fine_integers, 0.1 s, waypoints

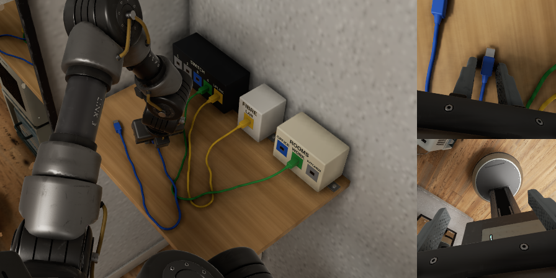R 313 50 364, 0 0 -100, 0 -100 0, 110. L 174 762 17, -16 48 -86, 95 31 0, 28. Camera 275 -159 1002, 2 68 -73, 100 -2 2
31261,5043,36419,31413,0,-16,11000,17392,76199,1744,-15719,-21733,-4220,2786

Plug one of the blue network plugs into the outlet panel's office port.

31232,5043,36335,31410,-236,-16,11000,17484,76192,1731,-15725,-21732,-4227,0
